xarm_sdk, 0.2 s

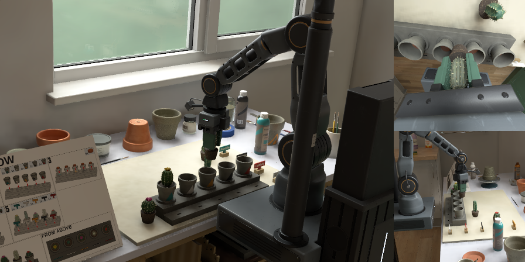R 362 61 173, 0 1 -100, 30 -95 -1, 25. Base. Camera -858 1238 846, 69 -63 -35, -65 -75 7
arm.set_servo_cartesian([362.4, 60.9, 172.9, -179.6, 0.1, 17.7])
arm.set_gripper_position(226)
base.move(0.0, 0.0, 0.0)

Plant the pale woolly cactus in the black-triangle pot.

arm.set_servo_cartesian([337.4, 27.5, 168.5, -180.0, 0.4, 16.1])
arm.set_gripper_position(0)
